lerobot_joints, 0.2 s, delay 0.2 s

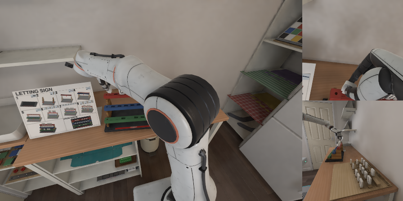R joints -31 11 92 -59 60 67, 680 255 254, 22 12 -97, 87 -48 14, 0, tips 21 52 177, 23 81 178, 9 62 93, -14 58 83, -31 58 75. Torso joints 463. Base. Camera 23 138 677, 73 -18 -66, -23 -97 0
{"j1.pos": -31.5, "j2.pos": 10.7, "j3.pos": 91.5, "j4.pos": -58.7, "j5.pos": 59.7, "j6.pos": 67.3, "grip.pos": 0, "thumb_x.pos": 21.2, "thumb_y.pos": 52.0, "thumb_z.pos": 177.0, "index_x.pos": 22.9, "index_y.pos": 80.7, "index_z.pos": 178.2, "middle_x.pos": 9.4, "middle_y.pos": 61.9, "middle_z.pos": 92.8, "ring_x.pos": -14.2, "ring_y.pos": 57.7, "ring_z.pos": 83.2, "little_x.pos": -30.5, "little_y.pos": 57.7, "little_z.pos": 75.3, "t1.pos": 463.4, "forward.pos": 0.0, "left.pos": 0.0, "turn_left.pos": 0.0}

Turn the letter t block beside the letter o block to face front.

{"j1.pos": -24.1, "j2.pos": 5.6, "j3.pos": 96.5, "j4.pos": -41.3, "j5.pos": 45.6, "j6.pos": 47.6, "grip.pos": 0, "thumb_x.pos": 22.3, "thumb_y.pos": 59.9, "thumb_z.pos": 175.0, "index_x.pos": 23.6, "index_y.pos": 74.3, "index_z.pos": 176.1, "middle_x.pos": 9.3, "middle_y.pos": 62.3, "middle_z.pos": 91.8, "ring_x.pos": -15.0, "ring_y.pos": 60.0, "ring_z.pos": 81.3, "little_x.pos": -30.1, "little_y.pos": 58.0, "little_z.pos": 74.6, "t1.pos": 463.3, "forward.pos": 0.1, "left.pos": -0.1, "turn_left.pos": 0.0}
